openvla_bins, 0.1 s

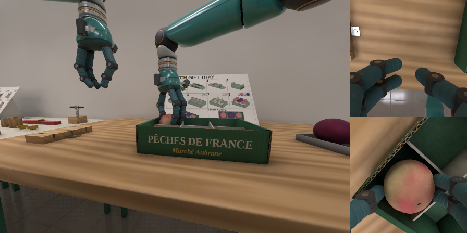R -18 7 370, 3 100 7, 59 4 -81, 57, tips 0 -37 145, 12 37 147, -12 37 147. L -208 -94 318, 0 99 12, 98 2 -21, 15, tips 0 17 146, 12 -16 147, -12 -15 147. Base. Camera 115, 0 -99 -12

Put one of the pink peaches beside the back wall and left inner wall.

128 128 128 128 128 128 121 128 127 128 128 129 128 128 129 128 128 128 128 128 128 128 31 128 128 128 128 128 128 128 128 128 128 128 128
